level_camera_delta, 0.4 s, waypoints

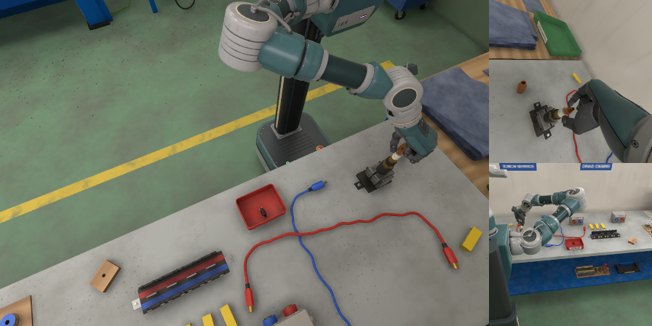R 396 604 337, -1 100 -1, 89 1 -46, 12, tips 15 28 124, 15 66 125, 7 43 74, -10 41 66, -21 39 60. Base. Camera 1608, -3 89 46, 100 3 0

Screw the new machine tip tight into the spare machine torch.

R500500499500497499496t500504500i500496500m500500500r500500499l500500500 B500500500
